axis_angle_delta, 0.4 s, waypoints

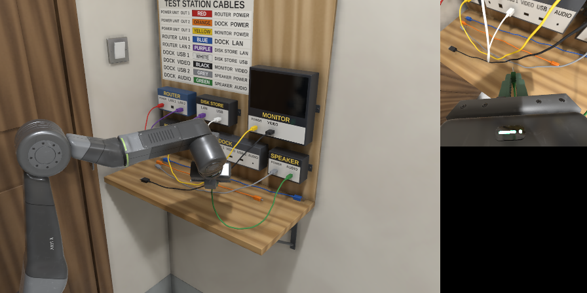R 582 -116 898, 57 42 -71, 59 -81 0, 10. Base. Camera -201 -777 1426, 72 58 -37, 63 -78 0

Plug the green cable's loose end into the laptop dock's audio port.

position: 9.7 -1.9 1.0; rotation: -0.01 0.00 -1.00 28.7; gripper: 0.0
base: 0.0 0.0 0.0
